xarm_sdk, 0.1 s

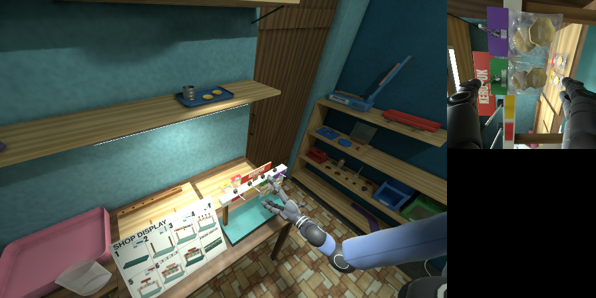R 618 -340 229, 93 36 -5, -5 -2 -100, 152, tips 0 -92 176, 15 90 178, -15 90 178. Base. Head -11 37. Camera 140 -25 909, 78 -14 -61, -18 -98 0
arm.set_servo_cartesian([618.3, -340.2, 228.8, -93.0, -0.3, -68.9])
arm.set_gripper_position(850)
arm.move_thumb(0.0, -92.4, 176.5)
arm.move_index(15.2, 90.4, 178.2)
arm.move_middle(-15.2, 90.2, 178.2)
base.move(0.0, 0.0, 0.0)
head.move(-10.6, 37.5)

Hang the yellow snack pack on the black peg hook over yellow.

arm.set_servo_cartesian([587.8, -352.7, 231.3, -93.0, -0.3, -68.9])
arm.move_thumb(0.0, -92.3, 176.5)
arm.move_index(15.2, 90.3, 178.3)
arm.move_middle(-15.2, 90.1, 178.2)
